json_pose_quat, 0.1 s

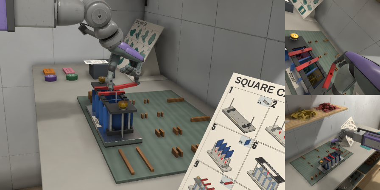R 696 7 969, -3 -1 -100, 97 23 -3, 48, tips 15 1 122, 15 96 121, 7 32 73, -8 29 67, -17 31 59. Base. Camera 343 -800 1229, 43 84 -32, 90 -44 4
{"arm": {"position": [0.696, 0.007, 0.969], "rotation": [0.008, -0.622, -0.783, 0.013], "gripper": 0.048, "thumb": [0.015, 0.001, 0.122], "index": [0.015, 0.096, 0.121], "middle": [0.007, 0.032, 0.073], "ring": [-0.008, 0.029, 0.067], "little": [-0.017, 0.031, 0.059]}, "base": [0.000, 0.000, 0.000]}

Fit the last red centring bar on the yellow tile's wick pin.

{"arm": {"position": [0.684, 0.011, 0.970], "rotation": [0.010, -0.688, -0.726, 0.013], "gripper": 0.034, "thumb": [0.015, 0.008, 0.123], "index": [0.015, 0.089, 0.122], "ring": [-0.008, 0.029, 0.066], "little": [-0.016, 0.031, 0.060]}}
